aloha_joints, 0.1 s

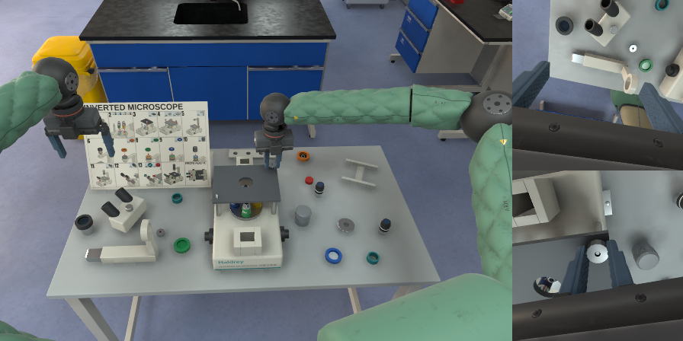R joints 115 15 -112 91 -66 75 64, 781 98 171, 0 0 -100, 8 -100 0, 23. L joints -16 118 23 100 117 -90 19, 669 585 339, 0 0 -100, 0 -100 0, 110. Torso joints 579. Camera -24 206 950, 71 -5 -71, -6 -100 2
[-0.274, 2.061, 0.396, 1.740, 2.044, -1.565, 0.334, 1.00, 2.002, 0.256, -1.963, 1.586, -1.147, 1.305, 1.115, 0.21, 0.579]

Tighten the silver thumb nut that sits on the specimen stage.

[-0.275, 2.062, 0.397, 1.740, 2.045, -1.565, 0.334, 1.00, 2.029, 0.245, -1.999, 1.587, -1.119, 1.278, 1.440, 0.13, 0.579]
